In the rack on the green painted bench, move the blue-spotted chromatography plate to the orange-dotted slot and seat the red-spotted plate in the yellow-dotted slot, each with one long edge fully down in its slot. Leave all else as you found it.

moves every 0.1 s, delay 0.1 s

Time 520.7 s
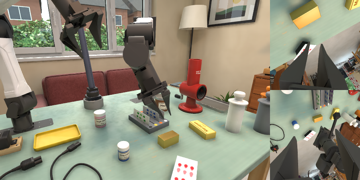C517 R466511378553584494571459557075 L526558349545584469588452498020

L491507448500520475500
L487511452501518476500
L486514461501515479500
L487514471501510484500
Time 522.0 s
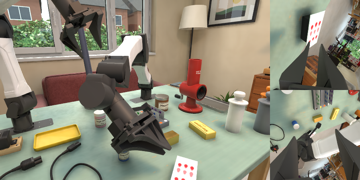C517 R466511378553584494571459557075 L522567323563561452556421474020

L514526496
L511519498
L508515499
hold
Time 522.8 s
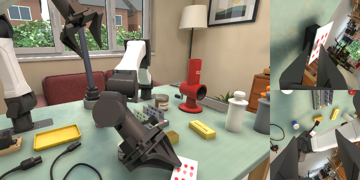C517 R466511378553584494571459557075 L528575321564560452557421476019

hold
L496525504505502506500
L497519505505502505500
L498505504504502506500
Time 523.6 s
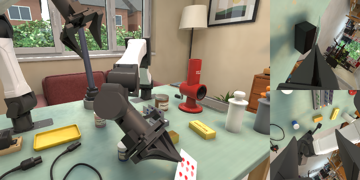C517 R466511378553584494571459557075 L529569321565560453555420475000

L492474497
L493481497496501503500
hold
hold
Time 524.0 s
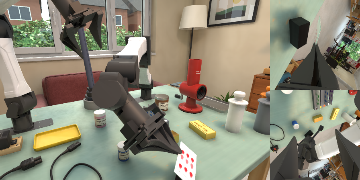C517 R466511378553584494571459557075 L528564321564560453556421476000

hold
L493488507497499505500
L491484517497496509500
L489476531496492515500
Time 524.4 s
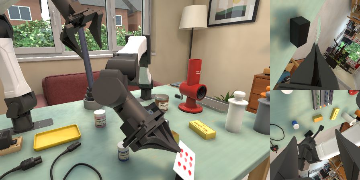C517 R466511378553584494571459557075 L527563322563562453559423477000

L488470541494489520500
L488468551493485524500
L488470555492482525500
L487477557494480525500
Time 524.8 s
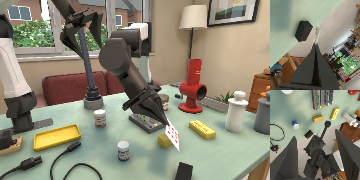C517 R466511378553584494571459557075 L523553338552574457580441495000

L486484558496479524500
L487490559498479523500
L486494561498478523500
L486498560499477521500
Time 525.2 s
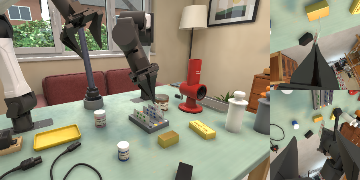C517 R466511378553584494571459557075 L518548360537586465593469522000

L484503559500477521500
L485509555501478519500
L487512551501479517500
L491512539501484512500
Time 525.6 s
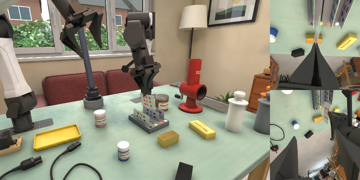C517 R466511378553584494571459557075 L511551381522594474586494550000

L494509526501489508500
L497506513
hold
hold
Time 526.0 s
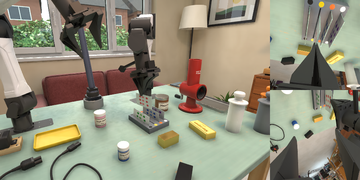C517 R466511378553584494571459557075 L509554391516596479580500560000

hold
L502505498499499500500
L503512495499500499500
L505519494
L507523494500499498500
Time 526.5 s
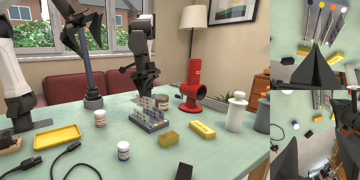C517 R466511378553584494571459557075 L509556390517596478580500560000

L507522497
L506517499
L504510500
L503506500
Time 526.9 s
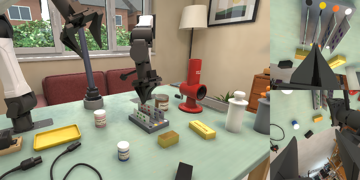C517 R466511378553584494571459557075 L511563388518596478580499561000

hold
hold
L502504500501500500500
L501505500501501501500
L500508501501501502500
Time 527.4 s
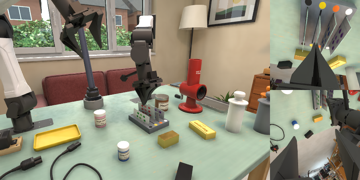C517 R466511378553584494571459557075 L511563388518596477579499561000

L500511501
L501512501
L501510501501500500500
L501507501
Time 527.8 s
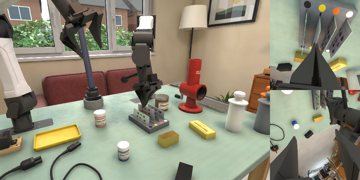C517 R466511378553584494571459557075 L511566388516596478580500560000

hold
hold
L498501500499500500500
L496500501498500499500
L496502503499500499500
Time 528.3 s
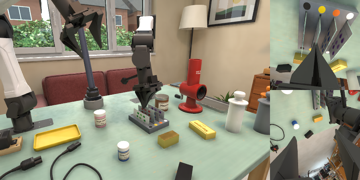C517 R466511378553584494571459557075 L511567389517596478580500560000

L496505503501501501500
L499506499503501503500
L502506497505500504500
L503508496506500505500
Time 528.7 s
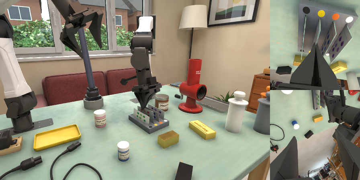C517 R466511378553584494571459557075 L511569389515597480580500560000

L502506496505500504500
L501504497
hold
hold
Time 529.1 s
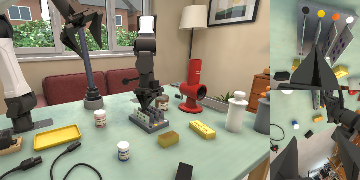C517 R466511378553584494571459557075 L511570389511598485580500560000

L501504498500500500517
hold
hold
hold
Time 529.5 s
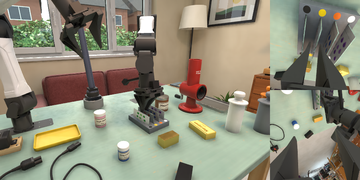C517 R466511378553584494571459557075 L511570388512598484580500560017

L501499500
L501490501
L501479501
L501469500
L498464500498500501500
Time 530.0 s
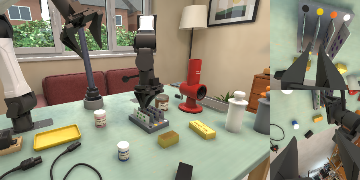C517 R466511378553584494571459557075 L511566389512598486580499560017

L495463501
L494468501497500500540
L495475500498500500540
L497484500498500500540
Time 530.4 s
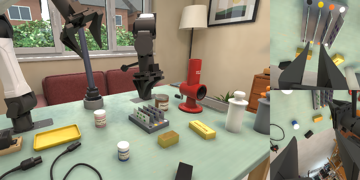C517 R466511378553584494571459557075 L510554390511598485580500560033

L499490500498500500530
L499495500
hold
hold
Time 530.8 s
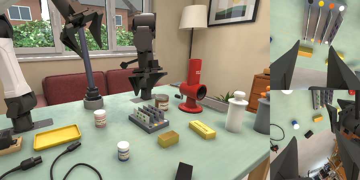C517 R466511378553584494571459557075 L510552390511598484580500560062

hold
hold
hold
hold
